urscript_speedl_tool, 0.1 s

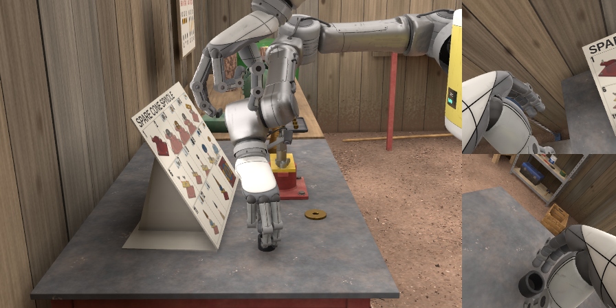R 54 443 936, 0 100 0, 14 0 -99, 47, tips 13 19 134, 26 82 135, 7 82 135, -11 43 71. L -5 168 837, 0 100 0, 95 0 30, 54, tips 13 -16 134, 25 -86 136, 7 -86 135, -11 -44 72. Base. Camera 474, -1 29 96, 100 3 0

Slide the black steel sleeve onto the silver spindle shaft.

speedl(in_tool([-0.003, -0.001, 0.006, 0.00, 0.00, 0.00]), a=5) # right
rq_move(140) # right
set_thumb([0.000, 0.000, 0.000]) # right
set_index([0.000, 0.000, 0.000]) # right
set_middle([0.000, 0.000, 0.000]) # right
set_ring([0.000, 0.000, 0.000]) # right
speedl(in_tool([0.000, 0.000, 0.000, 0.00, 0.00, 0.00]), a=5) # left
rq_move(123) # left
set_thumb([0.000, 0.000, 0.000]) # left
set_index([0.000, 0.000, 0.000]) # left
set_middle([0.000, 0.000, 0.000]) # left
set_ring([0.000, 0.000, 0.000]) # left
set_base([0.000, 0.000, 0.00])
